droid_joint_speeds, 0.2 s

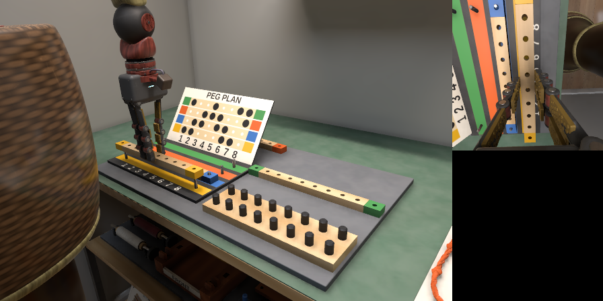R joints 13 9 75 91 -7 6 -80, 361 -76 85, -1 -1 -100, -96 26 1, 25. Torso joints 458. Camera -222 -580 386, 81 43 -39, 45 -89 -6

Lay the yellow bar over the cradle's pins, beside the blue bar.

[-0.04, 0.13, -0.04, -0.08, 0.20, -0.02, -0.16, 1.00, 0.000]
